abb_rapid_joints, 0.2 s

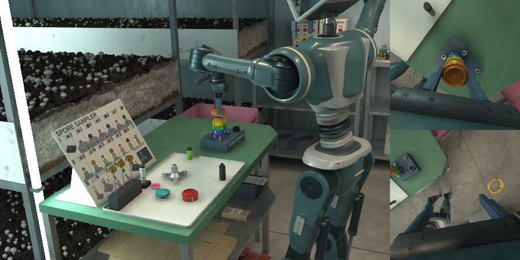R joints -9 127 35 105 -49 99 -147, 354 -326 1315, 0 0 -100, 0 -100 0, 110. L joints 98 18 -108 80 -80 76 111, 512 63 1035, 0 0 -100, 78 -62 0, 57. Torso joints 500. Base. Camera -866 1485 1653, 69 -64 -34, -69 -72 -6
T_ROB_R: MoveAbsJ [-9.4,126.5,34.7,104.8,-48.9,99.0,-147.4], vmax, fine, tool0;
T_ROB_R: g_MoveTo 110.0;
T_ROB_L: MoveAbsJ [98.1,17.9,-108.1,80.4,-79.6,76.2,111.3], vmax, fine, tool0;
T_ROB_L: g_MoveTo 57.0;
Set_torso [500.3];
Set_base [0.0,0.0,0.0];

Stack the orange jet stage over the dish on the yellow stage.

T_ROB_L: MoveAbsJ [98.1,17.8,-108.0,80.4,-79.7,76.1,111.5], vmax, fine, tool0;
T_ROB_L: g_MoveTo 54.0;
Set_base [-0.1,0.2,0.0];
